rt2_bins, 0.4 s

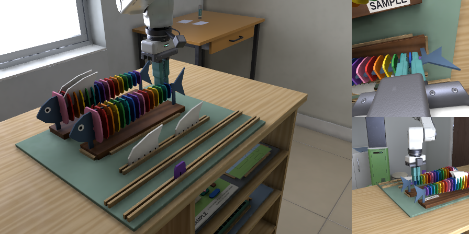R 818 241 905, 0 -1 -100, 37 -93 0, 10. Camera 25 604 1259, 78 -40 -48, -47 -88 -2

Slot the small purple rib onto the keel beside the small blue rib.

0 127 129 150 128 128 102 201
